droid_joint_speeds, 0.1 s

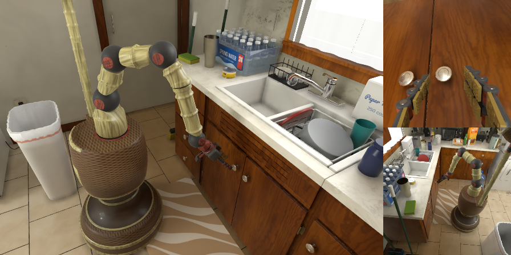R joints 46 21 47 95 -54 -30 21, 536 -360 616, 65 -10 -75, 16 99 1, 61. Torso joints 23. Camera -130 -1106 1528, 41 71 -57, 87 -49 3

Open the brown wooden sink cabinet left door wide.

[0.09, 0.45, -0.36, -0.22, -0.85, -0.08, 0.34, 0.54, 0.000]
